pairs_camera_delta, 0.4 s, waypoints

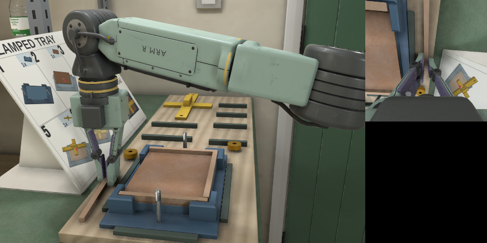R -136 91 618, 2 94 33, -99 -2 11, 8. Base. Camera 326, -2 -94 -33

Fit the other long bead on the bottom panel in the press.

position x=+33 y=-51 z=+1 rotation rx=+2.4 ry=+1.9 rz=+0.7 grip=-8 | base forward=+0 left=+0 turn_left=+0.0
